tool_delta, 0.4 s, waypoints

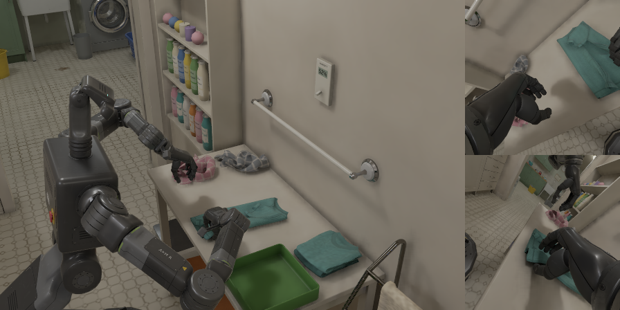R -100 1076 1321, -15 94 31, -41 -34 85, 36, tips 15 22 124, 21 72 125, 4 72 125, -13 73 122, -28 75 109. L -204 988 1526, -1 100 0, -90 -1 -44, 32, tips 15 -24 124, 21 -70 126, 4 -70 125, -12 -71 122, -28 -73 109. Base. Camera 1841, -1 50 86, 100 2 0

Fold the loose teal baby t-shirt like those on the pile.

R501514503500500500491t500505500i500496500m500495500r500495500l500495500 L500500500500500500501t500499500i500500500m500501500r500501500l500500500 B500500500
